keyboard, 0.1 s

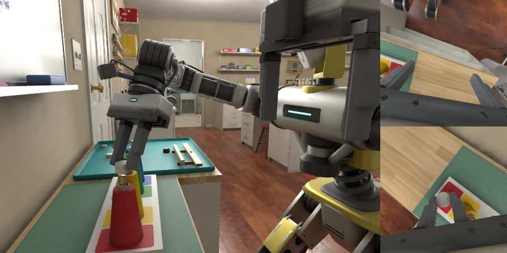R -115 136 403, -23 88 -40, -87 0 50, 27. L 122 36 257, 0 100 0, 31 0 -95, 110. Base. Camera 304, 0 18 98, 100 0 0

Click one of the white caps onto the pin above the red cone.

R> f3 x27
